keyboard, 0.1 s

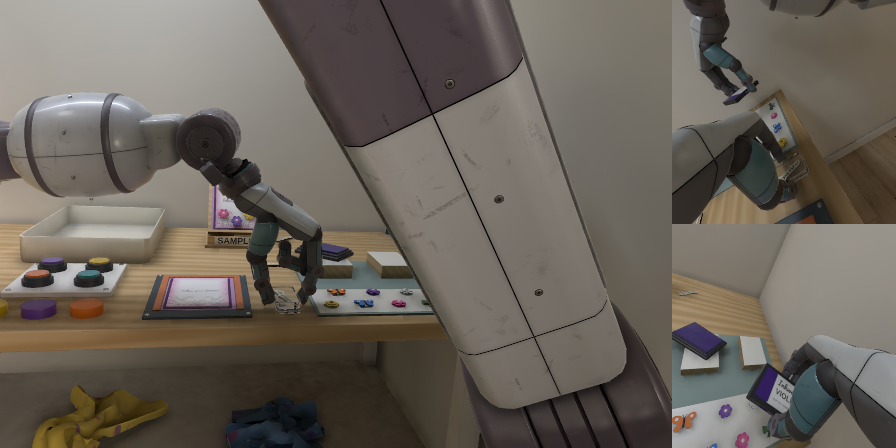R 158 167 810, 0 100 0, 46 0 89, 60, tips 21 17 153, 29 97 155, 6 97 155. L -57 257 734, 0 100 1, -97 0 -24, 17, tips 23 -32 153, 23 -83 155, 9 -56 79. Base. Camera 279, 1 20 98, 100 -7 0

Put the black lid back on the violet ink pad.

R> x15 L> index -1 -1 0
